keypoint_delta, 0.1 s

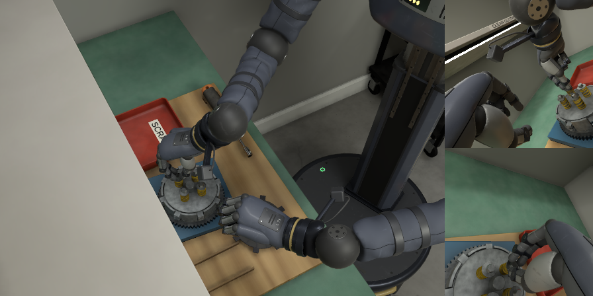R -96 1002 627, 0 100 0, -97 0 23, 5, tips 14 37 124, 23 56 125, 7 58 126, -10 43 56, -22 42 51. L 13 935 486, -56 79 26, 71 62 -33, 13, tips 15 -27 124, 15 -66 125, 7 -43 74, -10 -40 66, -21 -39 60. Base. Camera 1117, 0 82 57, 100 0 0

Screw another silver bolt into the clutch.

R500501500496501500505501498t500499500i500501500m500501500r500500500l501500500 L500501500504502498497496501t500500500i500500500m500500500r500500500l500500500 B500500500
